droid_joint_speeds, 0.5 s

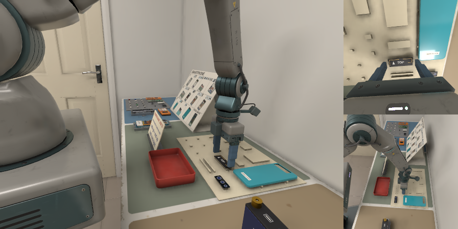R joints 6 50 10 107 -19 24 32, 546 12 35, 0 0 -100, -25 -97 0, 79. Torso joints 600. Base. Camera 148 -350 323, 48 83 -29, 87 -49 1

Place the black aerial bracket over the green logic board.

[-0.01, 0.05, -0.01, -0.02, 0.00, -0.02, 0.00, 0.28, 0.000, 0.000, 0.000, 0.000]
